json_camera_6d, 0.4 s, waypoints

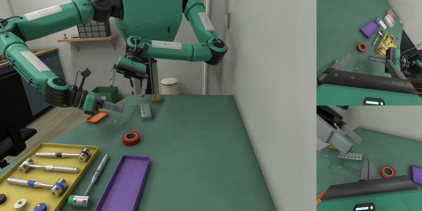R -139 12 707, 89 26 36, 31 22 -92, 1. L -112 -61 728, -5 88 -47, -89 -25 -37, 110. Camera 401, -7 -90 -44
{"right": {"position": [-0.139, 0.012, 0.707], "rotation": [0.323, -0.939, -0.118, 0.309, 0.222, -0.925], "gripper": 0.001}, "left": {"position": [-0.112, -0.061, 0.728], "rotation": [0.443, -0.404, -0.800, -0.895, -0.253, -0.367], "gripper": 0.110}}

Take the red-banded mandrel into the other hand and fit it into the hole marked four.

{"right": {"position": [-0.139, 0.012, 0.707], "rotation": [0.323, -0.939, -0.118, 0.309, 0.222, -0.925], "gripper": 0.000}, "left": {"position": [-0.114, -0.053, 0.723], "rotation": [0.446, -0.403, -0.799, -0.892, -0.269, -0.363], "gripper": 0.058}}
